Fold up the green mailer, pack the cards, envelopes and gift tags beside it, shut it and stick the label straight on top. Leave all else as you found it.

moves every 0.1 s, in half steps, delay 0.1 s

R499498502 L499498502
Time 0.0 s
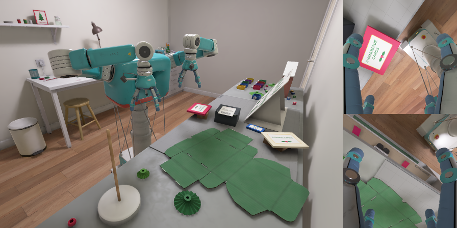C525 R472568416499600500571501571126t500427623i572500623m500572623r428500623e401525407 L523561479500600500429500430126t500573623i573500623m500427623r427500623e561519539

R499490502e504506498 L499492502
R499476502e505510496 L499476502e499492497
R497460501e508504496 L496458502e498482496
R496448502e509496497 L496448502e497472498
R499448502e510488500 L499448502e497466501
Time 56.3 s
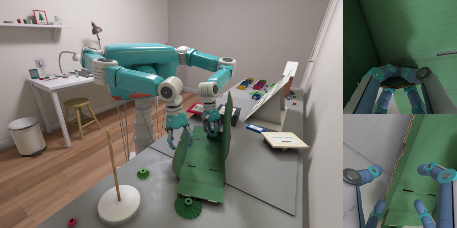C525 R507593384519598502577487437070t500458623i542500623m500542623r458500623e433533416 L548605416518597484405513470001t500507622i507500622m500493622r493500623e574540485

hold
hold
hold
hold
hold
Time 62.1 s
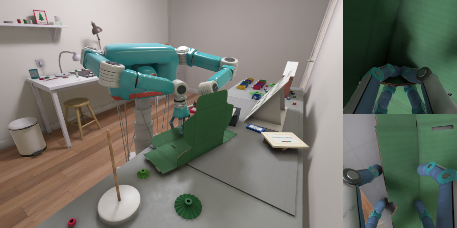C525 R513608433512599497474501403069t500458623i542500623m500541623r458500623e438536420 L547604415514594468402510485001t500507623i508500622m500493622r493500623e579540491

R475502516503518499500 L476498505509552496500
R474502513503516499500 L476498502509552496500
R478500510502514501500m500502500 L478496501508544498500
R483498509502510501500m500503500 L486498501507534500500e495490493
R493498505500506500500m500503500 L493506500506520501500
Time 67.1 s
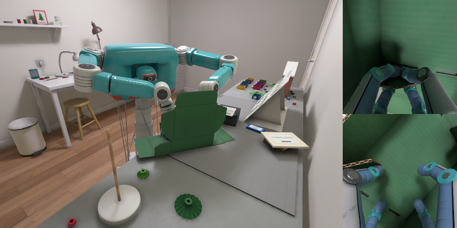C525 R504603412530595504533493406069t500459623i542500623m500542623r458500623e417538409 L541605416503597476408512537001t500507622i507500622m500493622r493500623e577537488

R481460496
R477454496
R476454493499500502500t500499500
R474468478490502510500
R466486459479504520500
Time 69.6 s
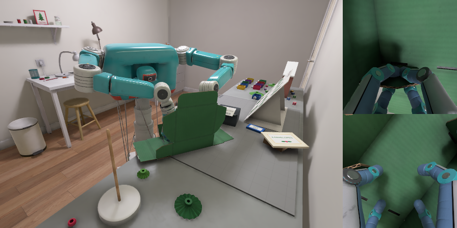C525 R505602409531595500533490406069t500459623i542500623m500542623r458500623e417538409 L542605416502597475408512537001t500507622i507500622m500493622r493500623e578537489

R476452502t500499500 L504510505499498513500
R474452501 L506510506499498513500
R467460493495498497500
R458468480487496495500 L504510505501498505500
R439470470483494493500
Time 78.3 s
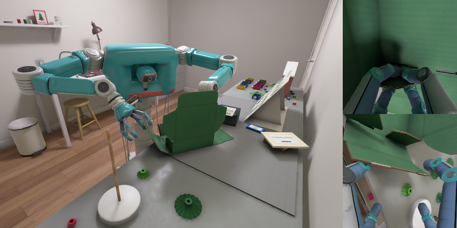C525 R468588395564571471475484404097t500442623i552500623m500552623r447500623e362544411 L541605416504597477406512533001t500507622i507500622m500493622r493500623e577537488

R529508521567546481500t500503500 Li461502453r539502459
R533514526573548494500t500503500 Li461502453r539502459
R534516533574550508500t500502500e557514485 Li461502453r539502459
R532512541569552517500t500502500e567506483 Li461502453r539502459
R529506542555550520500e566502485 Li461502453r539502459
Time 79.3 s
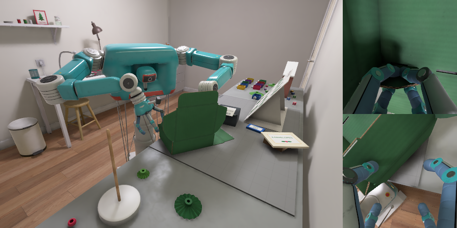C525 R481592412539592495411537474087t500452623i552500623m500552623r447500623e388549406 L541605416505597476406512533001t500507622i507500622m500493622r493500623e577537488

R528498539512552523500t500493500 Li461502453r539502459
R516500521505528512500t500492500 Li461502453r539502459
Rt500492500 Li461502453r539502459
R501500498t500493500 Li461502453r539502459
Li461502453r539502459
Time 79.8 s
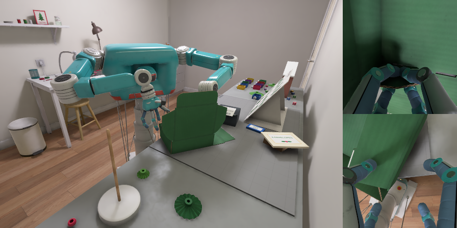C525 R484591417528596492404528499092t500447623i552500623m500552623r447500623e398548407 L541605416505597477406512533001t500507622i507500622m500493622r493500623e577537488

R506502506499508506500t500487499i508500500m500508500r492500500 Li461502453r539502459
R510506515499522513500t500486498 Li461502453r539502459
R513506521500532521500t500486498 Li461502453m499539457r539502459
R514508524499536522500 Li461502453m499539457r539502459
R516510525496536523500 Li461502453m499539457r539502459
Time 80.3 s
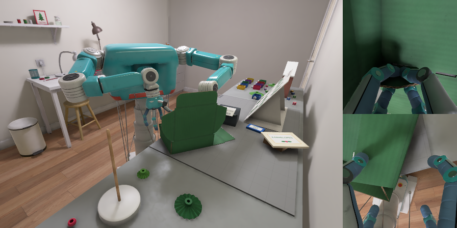C525 R485593421514598487403516520113t500433622i560500623m500560623r440500623e409547408 L541605416505597477406512533001t500507622i507500622m500493622r493500623e577537488

R518510524494536522500t500499500 Li461502453m499539457r539502459
R517514519488526514500 Li461502453m499539457r539502459
R508520507478506499500t500502500 Li461502453m499539457r539502459
R500520496475484490500t500508501i495500500m500495500r505500500 Li461502453m499539457r539502459
R497518485482466492500t500509501 Li461502453m499539457r539502459
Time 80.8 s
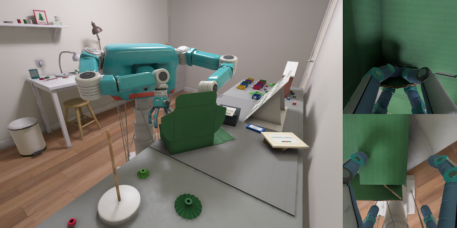C525 R488595423507595471407517532112t500434622i560500623m500559623r440500623e417546410 L541605416505597477406513533001t500507622i507500622m500493622r493500623e577537488

R499514478489456496500i495500500r505500500 Li461502453m499539457r539502459
R499514478490454497500t500508501r501500500 Li461502453m499539457r539502459
R500510477490450497500t500507501 Li461502453m499539457r539502459
R501508475493446496500 Li461502453m499539457r539502459
R504508472494442494500t500508501i489500500m500490500r512500501 Li461502453m499539457r539502459
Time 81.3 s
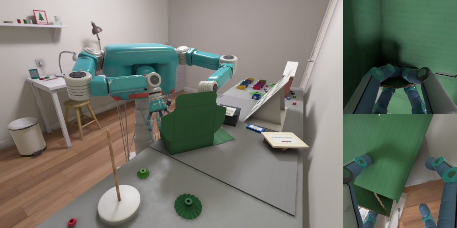C525 R488597418526592469404524490101t500441622i555500623m500555623r440500623e407545407 L541605416505597477406512533001t500507622i507500622m500493622r493500623e577537488

R507506472492442493500t500521501i470500497m500470497r533500498 Li461502453m499539457r539502459
R505504475494450499500t500531498i457500490m500457490r547500492 Li461502453m499539457r539502459
R500500479501464510500t500520499i472500495m500472495r532500495 Li461502453m499539457r539502459
R499496486506472517500t500514497i484500496m500488496r518500495 Li461502453m499539457r539502459
R502498485507476520500t500511498i487500499m500496501r518500496 Li461502453m499539457r539502459
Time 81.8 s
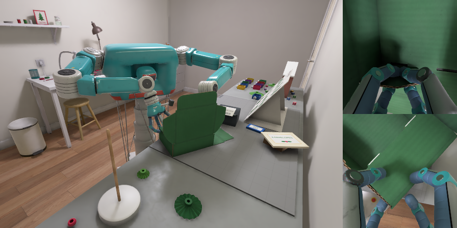C525 R489597413534592481414522454040t500466622i524500619m500519618r467500622e401542406 L541605416505597477406513533001t500507623i507500622m500493622r493500623e577537488

R496498486504482516500t500507499i494500501m500501503r512500498 L499512502i461502453m499539457r539502459
R488500489504490509500t500503500i498500502m500504503r509500499 Li461502453m499539457r539502459
R484504491t500498501i502500502m500506503r505500499 Li461502453r539502459
Rt500499501i501500502m500504502r505500499 Li461502453r539502459
R493506496499498502500r503500500 Li461502453r539502459
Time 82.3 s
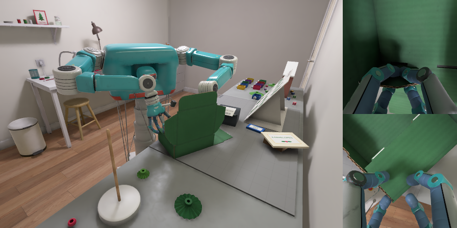C525 R488597411529595486416518448039t500470622i522500621m500523621r472500622e402540405 L542605416505597477406513533001t500507623i507500622m500493622r493500623e577537488

Ri501500502m500502501r501500500 Li461502453r539502459
Ri502500501 Li461502453r539502459
R498506496 Li461502453r539502459
Rt500497501i505500502m500504501r498500501 Li461502453r539502459
Rt500487502i517500503m500515502r487500502 Li461502453r539502459
Rt500476502i530500503m500527502r475500502 Li461502453r539502459
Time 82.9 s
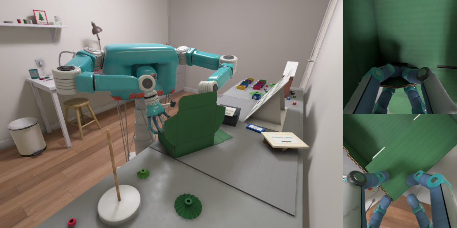C525 R488596411529595486417517447043t500470622i522500621m500526623r471500623e401539405 L542605416505597477406513533001t500507623i507500622m500493622r493500623e577537488

Rt500475501i534500502m500529500r473500500 Li461502453r539502459
Rt500479499i531500499r479500499 Li461502453r539502459
Rt500486497r489500498 Li461502453r539502459
Rt500490498i506500499r496500499 Li461502453r539502459
Rt500494498i499500500 Li461502453r539502459
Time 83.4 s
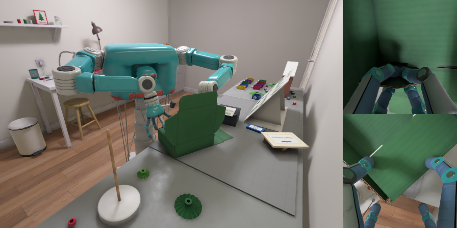C525 R487597410528595486417517447102t500440623i560500623m500556623r443500624e401540405 L542605416505597477406513532001t500507622i507500622m500493622r493500623e577537488

Rt500497499 Li461502453r539502459
Rt500500499 Li461502453r539502459
Rt500502500 Li461502453r539502459
Rt500504501i499500500 Li461502453r539502459
Rt500505502 Li461502453m499539458r539502460
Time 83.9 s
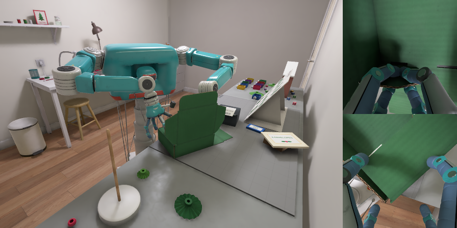C525 R487597410528595486417517447107t500437621i558500623m500557623r443500623e401540405 L542605416505597477406512532001t500507622i507500622m500493622r493500623e577537488

R501498494501486503500t500505502 L499512502498500508500i461502453m499539458r539502460
R506500482500458504500t500506502 L499512502493498519500i461502453m499539458r539502460
R511502476500440504500t500506501 L499514502489496526500i461502453m499539458r539502460
R516504477501436503500t500506501 L497514501487494530500t500470473i461502453m499539458r539502459
R521504480501436498500t500506501 L497514501489496526500i461502453m499539458r539502459
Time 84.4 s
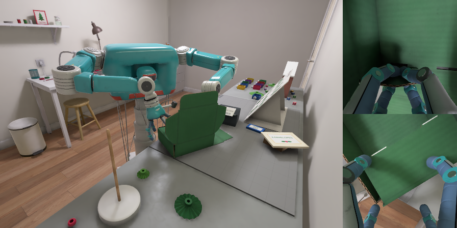C525 R489597407529595495437516424103t500440623i557500623m500557623r443500623e402539405 L542605416495595471405504530001t500507623i508500622m500493622r493500623e581539493

R523506481500436496500 Li460502452m499539458r539502459
R520506481498450499500t500506501 Lt500468471i461500457r540500455
R516506479497474505500
R517504487496492507500t500502500i495500500m500495500r504500500
R518506497496498507500t500501500
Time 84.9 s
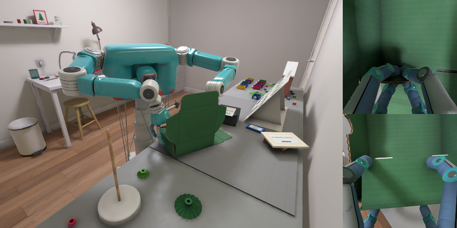C525 R495599403529596508472516405102t500441623i557500623m500557623r443500623e409541407 L541605416489594468404498528002t500508623i508500623m500493622r493500623e582540495

R516514505494500510500i488500500m500488500r511500500
R510524503489502519500t500501500i499500500m500499500r501500500
R502530501487502523500t500509500i491500500m500492500r508500500
R498528499490502517500i491500500m500493500r507500500
R497524498494502510500t500510500i488500500m500490500r511500500
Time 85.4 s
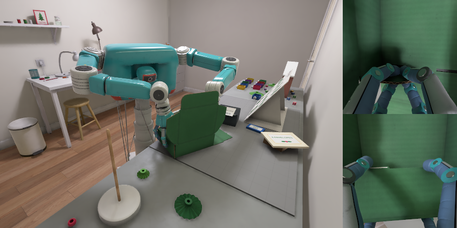C525 R497604403516599501471505405090t500445623i551500623m500548623r450500623e418540409 L541605416489594468404498528002t500508623i508500623m500493622r493500623e582540495

R495516497496500507500t500509500i486500499m500489499r511500499
R496512500497500505500t500510500i485500499m500489499r512500499
R496508500t500511499i484500498m500488498r512500498
R497508498498500503500t500513498i482500497m500486497r515500497
R497506498499502506500t500513498i481500496m500483496r517500496
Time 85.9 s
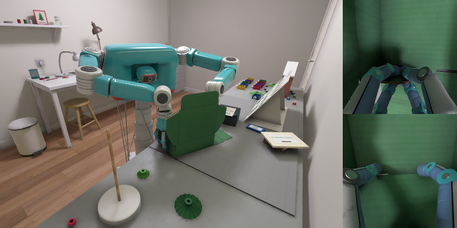C525 R495607402511599497470501405063t500459623i538500623m500536622r463500622e419541410 L541605416489594468404498528002t500508623i508500623m500493622r493500623e582540495

R498504499498502508500t500513498i482500496m500483496r518500496
R500504500496500507500t500512497i482500495m500483495r518500495
R500502500t500511497i482500495m500483495r518500495
R497500501501500503500t500510497i483500494m500483494r517500494
R497500501t500508498i485500494m500484494r515500494
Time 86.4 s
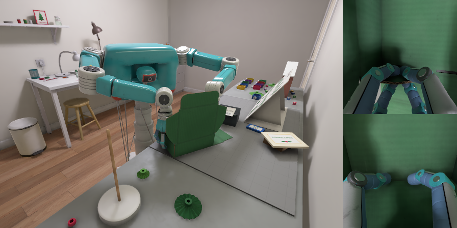C525 R494609401505600495469496405031t500477619i521500620m500521619r478500620e421541410 L541605416489594468404498528002t500508623i508500623m500493622r493500623e582540495

R497500498502500501500t500508498i484500494m500484494r515500494
R497498498502500501500t500508498i484500493m500484493r514500494
Ri483500492m500484493r514500494
R502498501501516498500t500506498i485500492
R502498501502544497500t500508497i483500491m500484492r514500494
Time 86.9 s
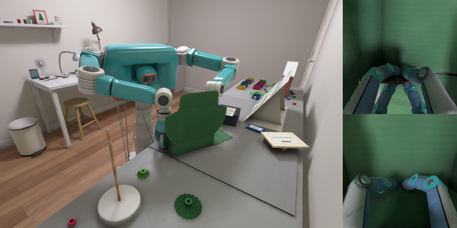C525 R493610401504600496468497405015t500485618i514500618m500513618r487500617e420541410 L541605416489594468404498529002t500508623i508500623m500493622r493500623e582540495

R502498501503538499500t500509496i481500489m500483491r516500492
R501498498500496500500i479500487r518500490
R502500497497464501500t500508496i478500486m500483489r521500487
R503500495497452501500t500508495i476500484m500481488r522500486
R502500497500470500500t500510494i476500483m500480486
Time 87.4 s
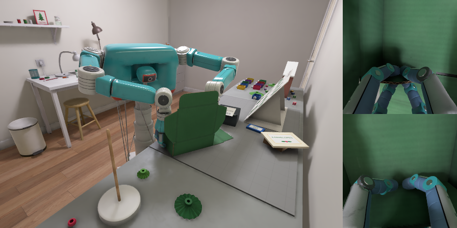C525 R492609401503600495468497405012t500486618i514500619m500511618r489500618e421541410 L541605416489594468404498529002t500508623i508500623m500493622r493500623e582540495

R502500501501506498500t500512493i476500483m500478485r518500487
R502500504502522497500t500513492i475500482m501477483r519500487
Rt500514491i474500481m501476482r520500485
R502500501t500514491i473500480r522500485
Rt500515490i472500478m501475480r523500483
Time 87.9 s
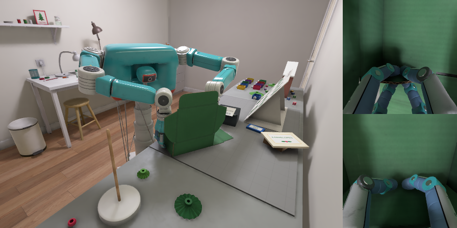C525 R493609401503600496467497406012t500486618i513500619m500511619r489500618e421541410 L541605415489594468404498529002t500508623i508500623m500493622r493500623e582540495

hold
Rt500516489i471500476m501474478r524500481 L499510502
Ri470500475m501473477r525500481 L499502502500500507500
R497498501501506498500t500517488i469500474m501472476r526500480 L495500497500504507500
R490498501501512498500t500518488i469500473m501471475r526500479 L491498488499508506500
R481498501501516498500t500518487m501471474r527500478 L483498477496514507500
R473500498501522498500t500519487i468500472m501470473r528500477 L476498465498520508500
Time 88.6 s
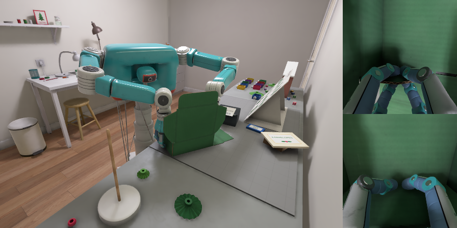C525 R491609401503600496463497407012t500486618i513500619m500511619r489500618e419540410 L541605414487594469405498533002t500508623i508500623m500493622r493500623e580540492

R472500500499524497500t500519486i467500470m501469471r528500476 L476498465499522506500
R478500501499520497500m501469471 L479498472499520506500
R486498501501514498500m501469471 L485502482499514506500
Rm501469471 L491510492
R500500500m501469471 L496514500
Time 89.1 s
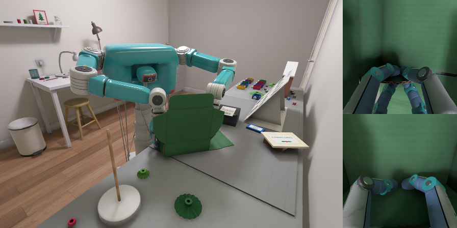C525 R486609401502600495449497414011t500486618i513500619m500511619r489500618e414540408 L536605406482594471412498547002t500508623i508500623m500493622r493500623e575542486

Rm502469471
Rm502469471
Rm502469471
Rm502469471r528500477
R500502500m502469471 L499510502t500482488i475500482m500524482r525500481
R500510500m502469471 L501502503t500501500i499500500m500501500r501500500
R500512500m502469471 L501498503t500501500i501500500m500499500r499500500
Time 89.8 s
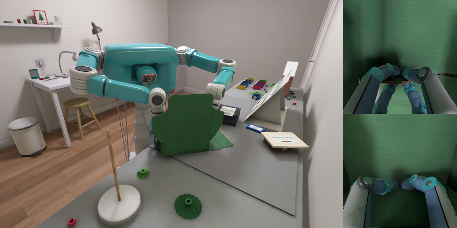C525 R486610401502600495449497414011t500487618i513500619m500511619r489500618e414541408 L536605406482594471412498547002t500509623i509500623m500493622r493500623e575542487

Rm502469471 Lt500502500i502500500m500497500r497500500
Rt501518487m502469471 L507496504t500503499i503500499m500496499r496500499
Rm502469471 L517490507t500508499i508500499m500491500r491500499
R500504500m502469471 L520476509497508498500t500518499i518500499m500482501r481500499
Rm502469470 L517458510493524492500t500522500i527500498m500476502r470500499
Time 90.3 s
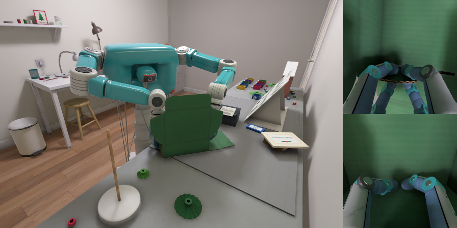C525 R486611401502600495449497414011t500487618i513500619m500511619r489500618e414541408 L538603407480594471412496548014t500515623i515500623m500487622r487500622e577541489

Rm502469470 L515444511493536489500t500524500i535500496m500474501r463500497
Rt501517489m502469470 L513440514493540489500i522500499r478500499
Ri469500472m502469470 L511452518496538486500i508500501r492500501
R498502499m502469470 L505474524507532483500i498500502r502500502
Rt501517489m502469470 L500492532514528480500
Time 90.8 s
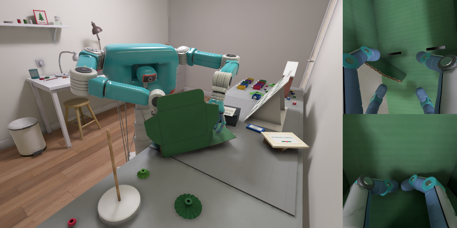C525 R486611401503600495449498414010t500488617i512500618m500511619r489500618e414541408 L542591411481594473432507573068t500541623i545500622m500460623r455500622e580534491

Rt501517489m502469470 L499496541516526479500
Rt501517489m502469469 L502498549518526480500
Rt501517489m502469469 L501498551519528483500r501500500
Rt501517489m502469469 L501498551519528483500
Rt501517489i469500473m502469469 L502498549520528486500
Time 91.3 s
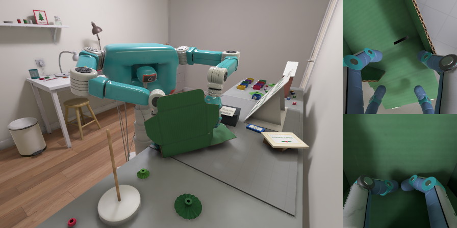C525 R486611401503600496449498414010t500488617i512500618m500511619r489500618e414541408 L542591423493599491454505589069t500541623i542500623m500459623r458500623e580529491

Rt501517489m502469469 L502498545520528486500
Rm502469469 L500498537521528487500
Rt501516489m502469469 L497496526518520489500
Rt501516489m502469469 L497498512
Rt501516489m502469469 L500500504503502499500t500502501
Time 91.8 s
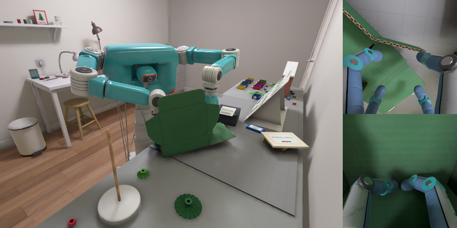C525 R486611401503600496449498414010t500488617i512500618m500511619r489500618e414541408 L543591433505600508475493597069t500541623i542500623m500459623r458500623e578527489

Rm502469469 L500498500t500501500
Rm502469469
Rm502469469
Rt501516490m502469469
Rt501516490m502468469
Rt501516490m502468468
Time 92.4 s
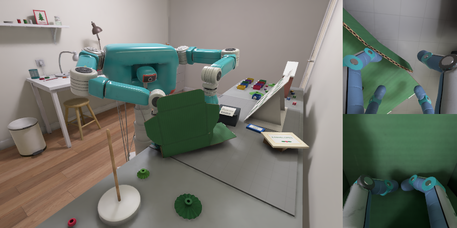C525 R486611401503600496449498414010t500487617i512500618m500511619r489500618e414541408 L543591433505600509475493597070t500542623i542500623m500459623r458500623e578527489

Rt501516490m503468468
Rt501516490m503468468 L500500500
R502500501499502506500t501516490m503468468r527500478 L504510493
R507496504496504511500t501516490m503468468 L509524484498502499500
R507496504t501516490m503468468 L508536486
Rm503468467 L503540495
R500502500500500500500t501513492i472500477m503471472r524500482 L498540499500502500500
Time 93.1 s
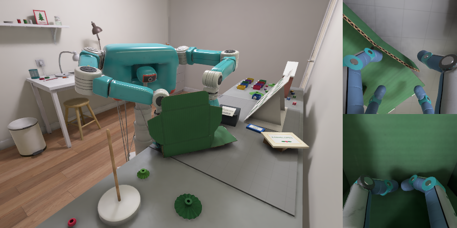C525 R487611401498600494447494415010t500487617i512500618m500511619r489500618e418541409 L545597430505600508476493597070t500542623i542500623m500459623r458500623e577531488

R500506500t501509495i477500483m503475478r519500487 L499540502
Rt501509496m503475478 L502526501
R499506502t501512493i472500478m503472474r522500484
Rt501516491i469500474m503469470r526500480
Rt501517489i468500471m503468467r527500478
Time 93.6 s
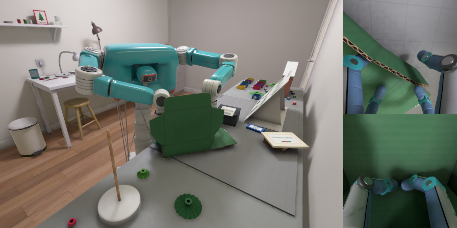C525 R487611401498600494447494415011t500487618i512500618m500511619r489500618e418541410 L545604430505600508477493597070t500542623i542500623m500459623r458500623e577535487

Rt501517489m503468467 L500496500498500499500
R499510502m503468467 L506484497489504496500
R499514502t501516490i468500473m503468467 L517470491479508492500
R498514503490500497500t501516490i468500472m503468467 L519472472482506494500
R498514503481498496500t501516490m503468467 L514486452
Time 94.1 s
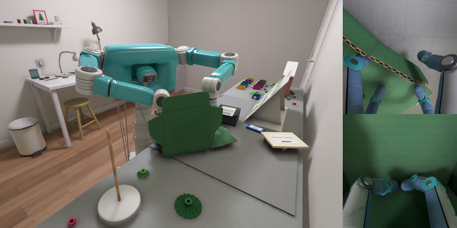C525 R488611401498600493447493415010t500488617i512500618m500511619r489500618e418541409 L547601429509600498480504598070t500542623i542500623m500459623r458500623e579532490

R498514503478498494500t501515490i469500473m503468466 L505492443499500502500
R497514505476500493500t500517488i469500474m500470472r529500475 L494492446500500504500t500499500
R497514505473500494500 L477496459498500508500
R497512505473498494500 L458500473495500513500
R498512503482498494500 L449502484494500518500t500498500
